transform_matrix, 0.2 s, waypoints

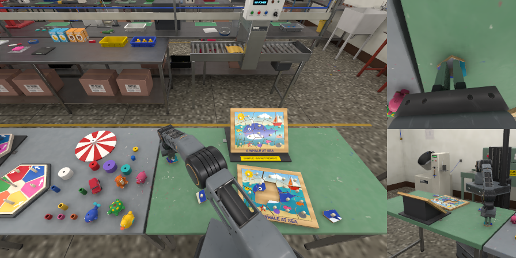R 418 498 24, 0 0 -100, 65 -76 0, 11. Base. Camera 13 197 776, 63 26 -74, 38 -92 0
matrix: 0.760 0.650 0.003 0.418 0.650 -0.760 -0.002 0.498 0.001 0.003 -1.000 0.024; gripper: 0.011
base: 0.000 0.000 0.000

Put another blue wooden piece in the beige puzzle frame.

matrix: 0.760 0.650 0.003 0.418 0.650 -0.760 -0.001 0.495 0.002 0.003 -1.000 0.042; gripper: 0.000
